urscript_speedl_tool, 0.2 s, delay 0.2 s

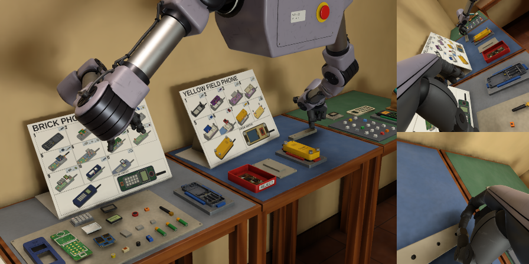R 458 745 1932, 0 100 0, 26 0 97, 1, tips 15 34 108, 22 57 110, 5 44 67, -11 40 59, -27 38 54. L -223 518 1300, 14 98 11, -64 17 -75, 96, tips 15 12 123, 26 -105 124, 5 -106 125, -16 -106 122, -40 -102 103. Base. Camera 767, -1 36 93, 100 3 0

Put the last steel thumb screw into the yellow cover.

speedl(in_tool([0.045, -0.160, -0.076, 0.00, 0.00, 0.00]), a=5) # right
rq_move(255) # right
set_thumb([0.000, 0.000, 0.000]) # right
set_index([0.000, 0.000, 0.000]) # right
set_middle([0.000, 0.000, -0.005]) # right
set_ring([0.000, 0.005, -0.007]) # right
set_little([0.000, 0.000, 0.000]) # right
speedl(in_tool([0.000, 0.000, 0.000, 0.00, 0.00, 0.00]), a=5) # left
rq_move(0) # left
set_thumb([0.000, 0.000, 0.000]) # left
set_index([0.000, 0.000, 0.000]) # left
set_middle([0.000, 0.000, 0.000]) # left
set_ring([0.000, 0.000, 0.000]) # left
set_little([0.000, 0.000, 0.000]) # left
set_base([0.000, 0.000, 0.00])
